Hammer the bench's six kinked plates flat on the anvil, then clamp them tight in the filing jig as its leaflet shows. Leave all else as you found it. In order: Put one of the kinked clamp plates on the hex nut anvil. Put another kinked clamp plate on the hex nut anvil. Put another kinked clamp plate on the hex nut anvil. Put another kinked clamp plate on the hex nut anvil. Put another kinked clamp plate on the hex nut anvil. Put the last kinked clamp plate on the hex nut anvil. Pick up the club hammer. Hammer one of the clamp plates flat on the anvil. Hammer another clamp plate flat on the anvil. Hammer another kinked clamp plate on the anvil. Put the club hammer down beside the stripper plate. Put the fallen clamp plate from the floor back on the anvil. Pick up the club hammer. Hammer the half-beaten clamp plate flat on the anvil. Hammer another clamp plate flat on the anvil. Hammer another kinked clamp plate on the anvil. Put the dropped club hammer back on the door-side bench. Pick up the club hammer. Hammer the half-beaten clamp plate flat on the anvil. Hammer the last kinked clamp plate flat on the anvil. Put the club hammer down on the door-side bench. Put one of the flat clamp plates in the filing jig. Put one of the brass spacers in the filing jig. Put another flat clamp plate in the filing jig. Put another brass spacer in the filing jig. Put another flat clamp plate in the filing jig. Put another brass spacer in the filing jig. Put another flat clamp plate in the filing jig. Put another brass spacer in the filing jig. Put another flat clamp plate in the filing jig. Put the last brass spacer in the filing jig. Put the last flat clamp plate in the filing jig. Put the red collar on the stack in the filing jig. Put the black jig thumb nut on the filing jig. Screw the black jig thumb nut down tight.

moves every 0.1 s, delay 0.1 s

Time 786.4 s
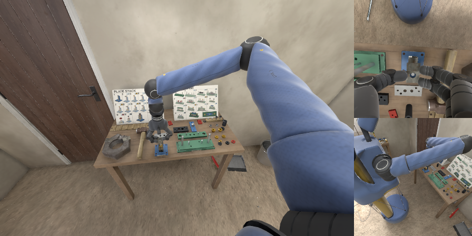C538 R473648379499600499401499488023t500476658i515522660m485522660e574523382 E486538

R499519499
R499525499e497517504
R500521499e498513503
R499510499
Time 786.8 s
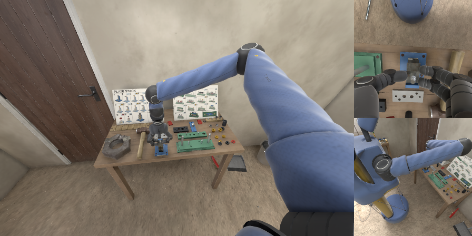C538 R472656379499600499401499488023t500476658i515522660m485522660e572528384 E486538

hold
hold
hold
Rt500502500i500499500m500498499
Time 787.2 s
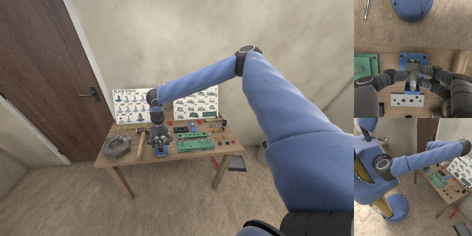C538 R472658379499600500401499488023t500476658i515522660m485522660e572528384 E486538

Rt500499500i500499500m500499500
Rt500498500i500502500m500502500
Rt500497500i500503500m500503500
Rt500496500i500505500m500505500
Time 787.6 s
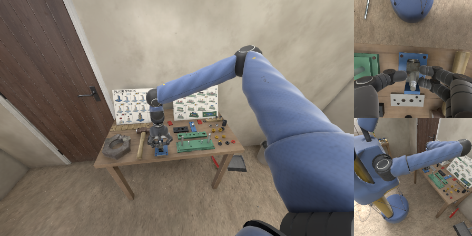C538 R473658379499600500401499488026t500474659i515523660m485523660e572528384 E486538

Rt500489501i500511500m500511500
Rt500487507i500518513m500518512
Rt500484514i500517515m500517514
Rt500490512
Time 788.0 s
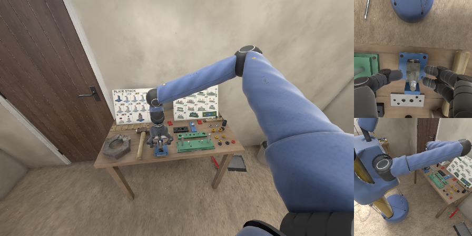C538 R473658379499600500401499488058t500460666i515541671m485541671e572528384 E486538

hold
Rt500497503
Rt500499501m500500501
Rt500501499
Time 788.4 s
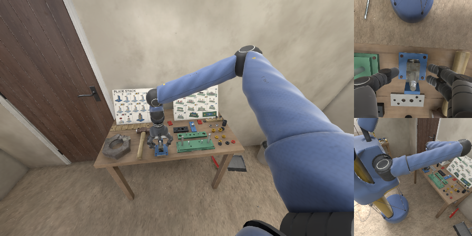C538 R473658379499600500401499488068t500454674i515545675m485544675e572528384 E486538

Rt500500499
hold
Rt500499500
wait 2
R500490499
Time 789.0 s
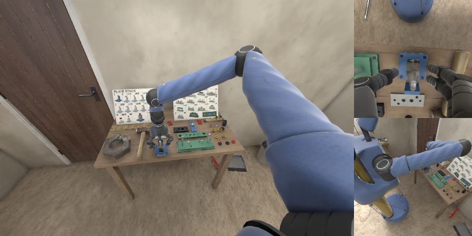C538 R473657379499600500401499488068t500454673i515545675m485544675e572528384 E486538

R500474499
R501457499
R504447499e514469491
R516452500499494500500e524470488
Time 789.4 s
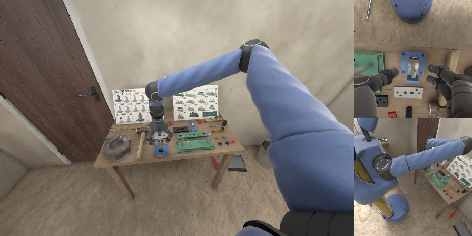C538 R474643379498600500401498488068t500454673i515544675m485544675e576520381 E486538

R533470503497483500500e538480487
R548487505496473500500e548493487
R556494507495466500500e550495485
R557497507494462499500e543495485
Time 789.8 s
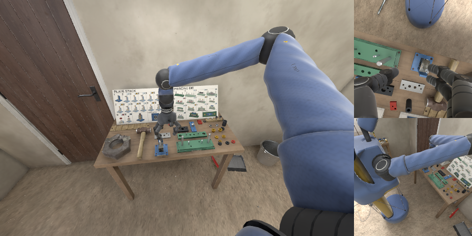C538 R491635381499600495411496455068t500454673i515544675m485544675e594513375 E486538

R553497506494460498500e532494487
R550497505495459497500e523490488
R548497505496458496500
R548498505496457495500
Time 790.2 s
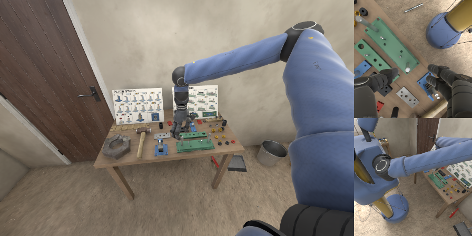C538 R513634383506599489451493413068t500454673i515544675m485544675e606509369 E486538

R548498504496456494500e506486492
R548498504497455493500e504484492
R549496504498453492500e506484491
R550497504500453492500e511487489
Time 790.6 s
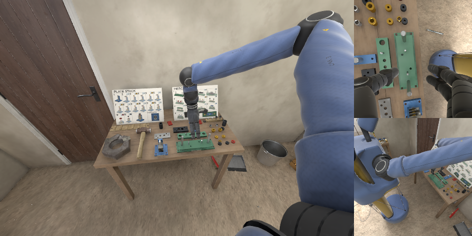C538 R534633386520598492513490401068t500454673i515544675m485544675e610503365 E486538

R552497503501452491500e519490486
R553497503502451492500e528494481
R553497503503453492500e540498475
R554497504504456493500e553504468
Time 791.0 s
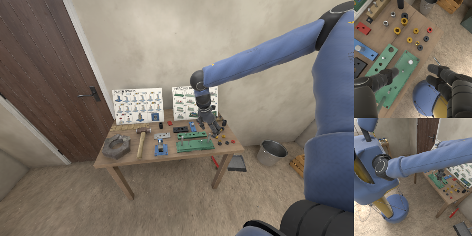C538 R556633388529595512572486432068t500454673i515544675m485544675e623499356 E486538

R551497503504461494500
R545497502504468495500
R540497502504473496500e558522458
R537497503504476497500e555521454
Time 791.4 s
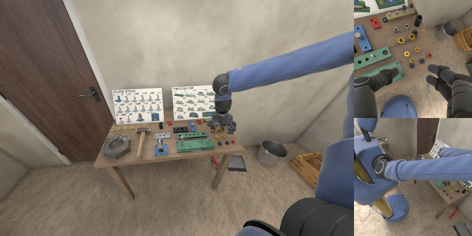C538 R575632390524592530595483474068t500454673i515544675m485544675e647506340 E486538

R534498502504480498500e552526453
R531499502503483498500
R529505502503485498500
R522518501502490499500e535550469
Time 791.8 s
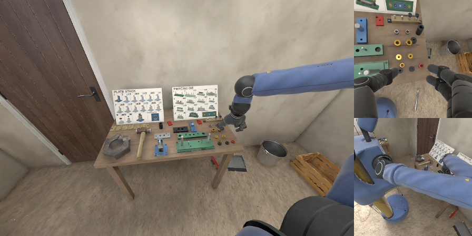C538 R589633392517591539598482500068t500454673i515544675m485544675e667518322 E486538

R513530500502495500500e522547483
R506536500e510533495
R501535500e503522502
R498529499e502522503
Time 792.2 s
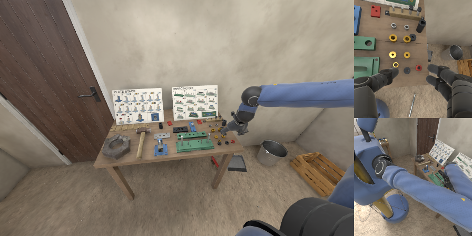C538 R592649392516590540598481504068t500454673i515544675m485544675e671531320 E486538

R499520498500500500500e504520499
R500509498e505516496
Re504507495
hold
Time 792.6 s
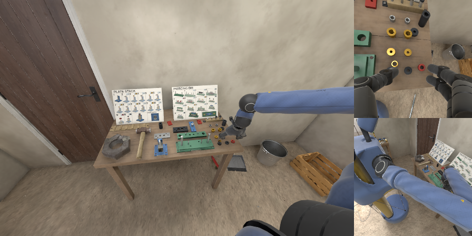C538 R593653392516590540598481504068t500454673i515544675m485544675e672536320 E486538

hold
hold
hold
R499500500
R498506506e500510503
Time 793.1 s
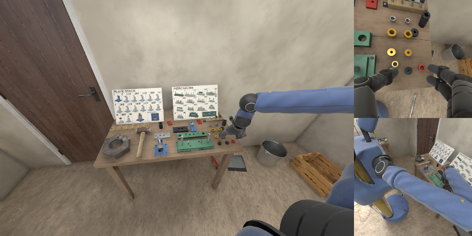C538 R592653393516590540598481504068t500454673i515544675m485544675e672535321 E486538

R497513512e498515507
R497520513e498518507
R498521511501499499500e498519506
R498517505e501517501
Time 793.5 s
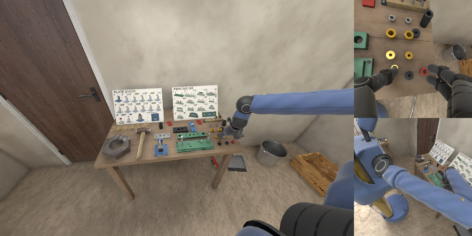C538 R592660397516590540598481504068t500454673i515544675m485544675e670541325 E486538

R499513501e503513497
R499506498e504509495
hold
R499499499
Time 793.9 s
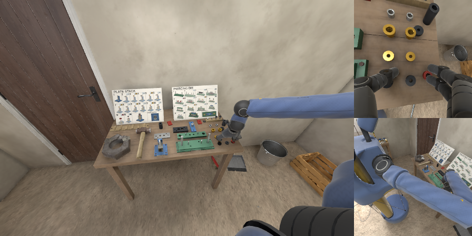C538 R592665398516590541598480505068t500454673i515544675m485544675e670545325 E486538

hold
hold
hold
hold
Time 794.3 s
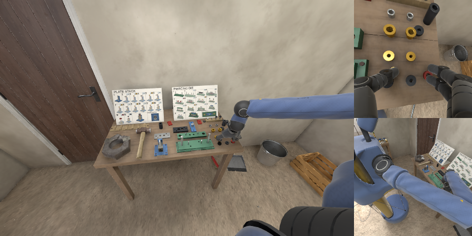C538 R592665398516590541598480505067t500454674i515544675m485544675e670545325 E486538

Rt500499501
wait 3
R499500499
R500500499
R501499499
R502499500
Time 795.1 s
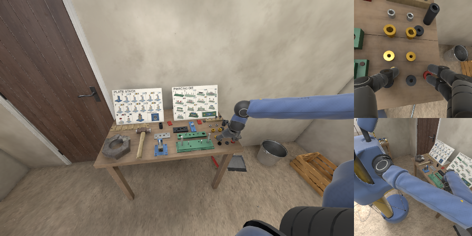C538 R592665398516590541598481504067t500454674i515544675m485544675e670545325 E486538

R503499501t500499500
R504500500
R505499499
R505499497
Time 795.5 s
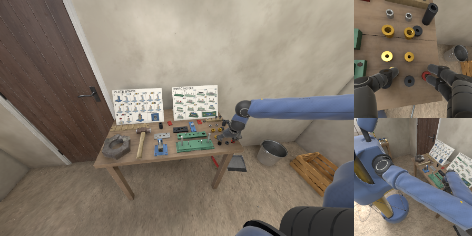C538 R593665399516590541598481505069t500453674i515544675m485544675e671546323 E486538

R505499496t500501500
R504499495
R504499494
R503499493500500500500
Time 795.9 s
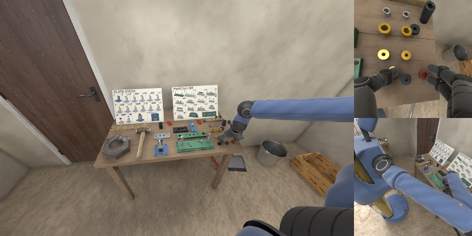C538 R595665398516590541598481504068t500453674i515544675m485544675e673546320 E486538

R503499493
R502499493t500501499
R501499492
R500499492
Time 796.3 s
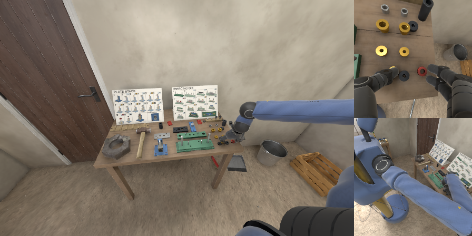C538 R597665395516590541598481504067t500454673i515544675m485544675e675548318 E486538

R500499493
R500499494
Rt500499501
R499499498
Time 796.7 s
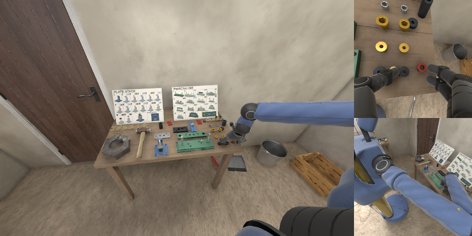C538 R597665393516590541598481504067t500455673i515544675m485544675e676548316 E486538

hold
hold
R499490499500502500500t500499500i500492489m500493489
R499481499499505501500i500488485m500488485
R498478499498514503500i500489487m500489487
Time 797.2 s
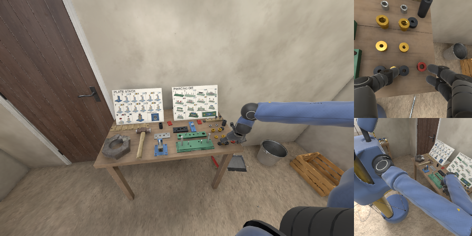C538 R597663393516590540598482503062t500454674i515539669m485539670e675547316 E486538

R498479500497523506500t500504497i500503502m500502502
R498481501496528507500t500508494i500503504m500503504
R498484501496529508500t500504494i500498498m500498498e490487514
R497488500496530508500t500508489i500497494m500497494
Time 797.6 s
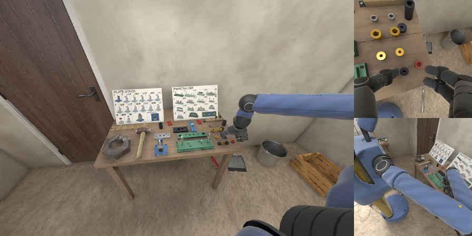C538 R597655393519593531596490472054t500460669i515537666m485536666e672543322 E486538

R496490500496530508500t500502491i500497495m500498495
R494494500495529508500t500502493i500498499m500498499
R492498500495529508500t500500497i500498500m500498500
R490501499496530508500t500502499e493497510
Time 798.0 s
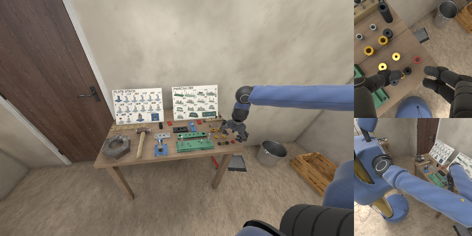C538 R595653393517597518576498435045t500464659i515532660m485532660e668540327 E486538

R489503499496529508500t500503500
R489504499496529508500t500499502
R488505499496528508500t500502500i500498499m500498499
R486506499496527508500i500499500m500499500
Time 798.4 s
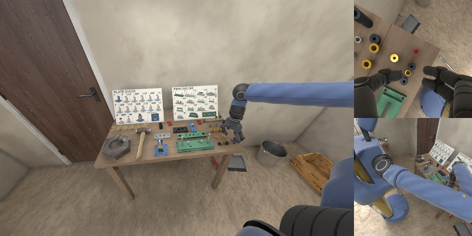C538 R590656392510599505537500407043t500465659i515531660m485531660e666540330 E486538

R484506499497526508500e499504502
R487505498497522506500i500501500m500501500e501502500
R492502498498516505500
R497500499499508503500
